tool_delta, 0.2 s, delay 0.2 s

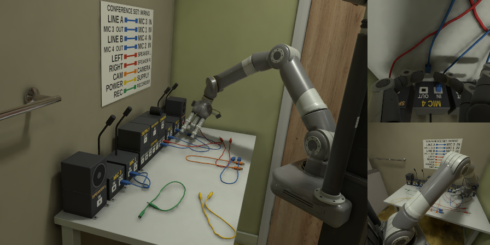R 87 537 1563, -33 94 9, -32 -2 -95, 20, tips 0 -23 158, 30 125 157, 0 20 160, -30 125 157. Camera 574, 2 30 95, 100 -7 0

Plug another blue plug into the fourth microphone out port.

R509501526499499497501t500500500i500500500m500500500r500499500
